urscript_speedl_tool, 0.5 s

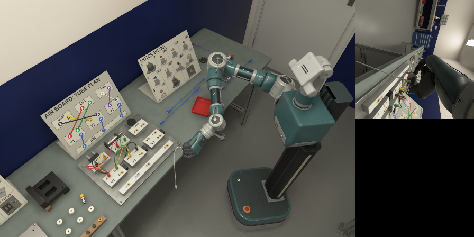R 23 1127 682, -81 57 13, -16 0 -99, 2, tips 19 34 106, 20 56 108, 7 45 63, -10 43 56, -22 42 51. Base. Camera 2100, 0 79 62, 100 0 0

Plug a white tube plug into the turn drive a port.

speedl(in_tool([-0.089, -0.113, 0.181, -0.01, -0.02, -0.01]), a=5)
rq_move(255)
set_thumb([0.000, 0.000, 0.000])
set_index([0.000, 0.000, 0.000])
set_middle([0.000, 0.000, 0.000])
set_ring([0.000, 0.000, 0.000])
set_little([0.000, 0.000, 0.000])
set_base([0.000, 0.000, 0.000])
